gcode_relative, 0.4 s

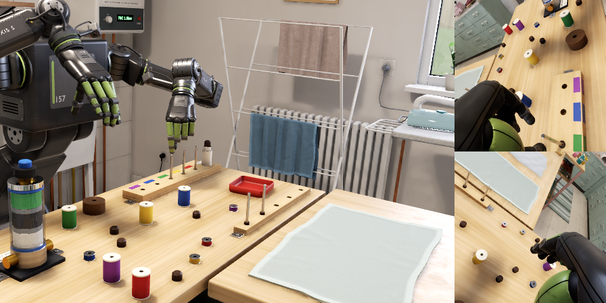R 417 -232 241, 0 0 -100, 100 0 0, 96, tips 15 -12 123, 21 106 124, 4 106 125, -13 107 122, -28 104 102. L 405 64 112, 1 -3 -100, -53 85 -3, 15, tips 15 -26 124, 15 -68 125, 7 -43 72, -10 -42 62, -22 -40 57. Base. Camera 1218 -1018 476, -49 83 -26, 85 53 6

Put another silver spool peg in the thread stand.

T2 G91 G1 X47.7 Y-6.9 Z62.1 A0.2 B0.0 C8.6 S14.7
T2 M100 (middle) -0.4 0.4 1.5
T2 M100 (ring) 0.0 0.5 2.2
T2 M100 (little) 0.3 0.1 0.9
